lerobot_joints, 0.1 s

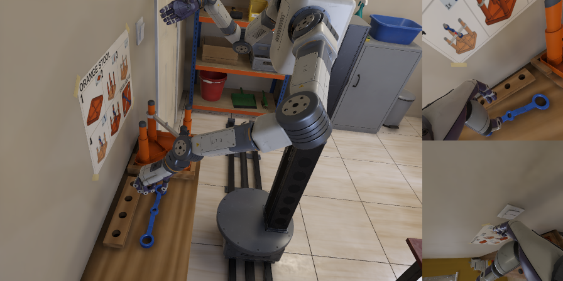R joints 26 32 -12 124 -105 56 -81, 505 -66 544, -3 99 14, 90 8 -43, 96, tips 15 -12 123, 21 106 124, 4 106 125, -13 107 122, -28 104 102. L joints 40 75 -78 94 35 -26 57, 491 454 123, 0 0 -100, -100 -6 0, 38, tips 15 -20 124, 23 -73 126, 7 -74 125, -10 -40 66, -22 -39 60. Torso joints 887. Base. Camera 347 1073 839, -2 -78 -62, -99 -5 10
{"right_j1.pos": 25.9, "right_j2.pos": 31.6, "right_j3.pos": -11.8, "right_j4.pos": 124.2, "right_j5.pos": -105.0, "right_j6.pos": 56.3, "right_j7.pos": -81.4, "right_grip.pos": 100, "right_thumb_x.pos": 14.9, "right_thumb_y.pos": -12.0, "right_thumb_z.pos": 123.1, "right_index_x.pos": 21.1, "right_index_y.pos": 105.6, "right_index_z.pos": 124.2, "right_middle_x.pos": 3.9, "right_middle_y.pos": 106.3, "right_middle_z.pos": 125.3, "right_ring_x.pos": -12.6, "right_ring_y.pos": 106.7, "right_ring_z.pos": 121.6, "right_little_x.pos": -28.1, "right_little_y.pos": 104.4, "right_little_z.pos": 102.2, "left_j1.pos": 40.1, "left_j2.pos": 75.0, "left_j3.pos": -78.3, "left_j4.pos": 94.3, "left_j5.pos": 34.7, "left_j6.pos": -26.1, "left_j7.pos": 57.2, "left_grip.pos": 39, "left_thumb_x.pos": 15.0, "left_thumb_y.pos": -20.4, "left_thumb_z.pos": 124.3, "left_index_x.pos": 23.1, "left_index_y.pos": -72.7, "left_index_z.pos": 125.7, "left_middle_x.pos": 6.6, "left_middle_y.pos": -73.5, "left_middle_z.pos": 125.0, "left_ring_x.pos": -10.0, "left_ring_y.pos": -40.2, "left_ring_z.pos": 66.0, "left_little_x.pos": -21.5, "left_little_y.pos": -38.8, "left_little_z.pos": 59.5, "t1.pos": 886.5, "forward.pos": 0.0, "left.pos": 0.0, "turn_left.pos": 0.0}

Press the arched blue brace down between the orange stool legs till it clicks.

{"right_j1.pos": 25.8, "right_j2.pos": 31.7, "right_j3.pos": -11.8, "right_j4.pos": 124.1, "right_j5.pos": -104.9, "right_j6.pos": 56.3, "right_j7.pos": -81.5, "right_grip.pos": 100, "right_thumb_x.pos": 14.9, "right_thumb_y.pos": -12.0, "right_thumb_z.pos": 123.1, "right_index_x.pos": 21.1, "right_index_y.pos": 105.6, "right_index_z.pos": 124.3, "right_middle_x.pos": 3.9, "right_middle_y.pos": 106.3, "right_middle_z.pos": 125.3, "right_ring_x.pos": -12.6, "right_ring_y.pos": 106.7, "right_ring_z.pos": 121.6, "right_little_x.pos": -28.1, "right_little_y.pos": 104.3, "right_little_z.pos": 102.2, "left_j1.pos": 40.7, "left_j2.pos": 72.8, "left_j3.pos": -82.2, "left_j4.pos": 85.6, "left_j5.pos": 41.2, "left_j6.pos": -17.2, "left_j7.pos": 47.6, "left_grip.pos": 40, "left_thumb_x.pos": 15.1, "left_thumb_y.pos": -20.4, "left_thumb_z.pos": 124.3, "left_index_x.pos": 22.7, "left_index_y.pos": -73.3, "left_index_z.pos": 125.7, "left_middle_x.pos": 7.0, "left_middle_y.pos": -73.5, "left_middle_z.pos": 125.0, "left_ring_x.pos": -10.0, "left_ring_y.pos": -40.1, "left_ring_z.pos": 65.3, "left_little_x.pos": -21.3, "left_little_y.pos": -38.8, "left_little_z.pos": 59.6, "t1.pos": 886.5, "forward.pos": 0.0, "left.pos": 0.0, "turn_left.pos": 0.0}
